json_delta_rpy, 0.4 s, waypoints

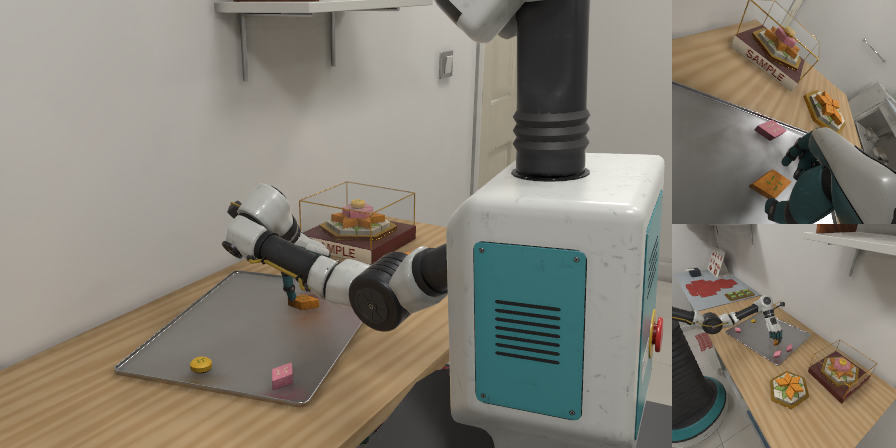R 562 -466 42, 0 0 -100, -23 -97 0, 28, tips 15 17 125, 15 77 125, 7 43 74, -10 40 66, -22 39 59. Base. Camera -116 653 610, 45 -84 -32, -88 -47 -2

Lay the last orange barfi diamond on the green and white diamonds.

{"arm": {"position": {"x": 0.9, "y": 0.6, "z": -14.8}, "rotation": {"roll": -0.1, "pitch": -0.4, "yaw": 0.5}, "grip": 0.21, "thumb": {"thumb_x": 0.0, "thumb_y": 6.0, "thumb_z": 0.0}, "index": {"index_x": 0.0, "index_y": -4.0, "index_z": 0.0}, "middle": {"middle_x": 0.0, "middle_y": 0.0, "middle_z": -0.8}, "ring": {"ring_x": -0.1, "ring_y": 0.0, "ring_z": -0.1}, "little": {"little_x": 0.3, "little_y": 0.0, "little_z": -0.1}}, "base": {"forward": 0.0, "left": 0.1, "turn_left": 0.0}}
